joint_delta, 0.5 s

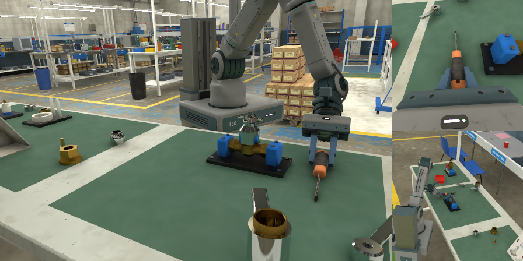R joints 9 40 13 118 -101 48 -32, 585 -132 20, 39 -63 -66, -85 -53 0, 32. Torso joints 535. Base. Camera 964 -731 325, -80 51 -32, 54 84 -4

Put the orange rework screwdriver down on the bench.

R502499501499505495494522 B500500500
